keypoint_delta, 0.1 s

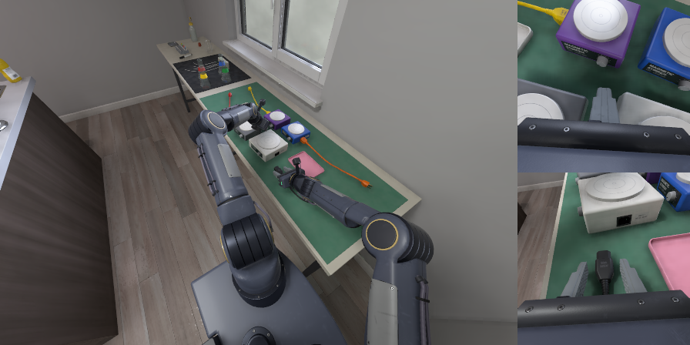R 103 661 522, -39 52 76, 89 0 45, 47. L 37 637 814, 39 79 48, 77 0 -63, 0. Camera 1547, 0 79 61, 100 0 0

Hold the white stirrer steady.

R500506502500500500500500500 L500500500504501498497501504
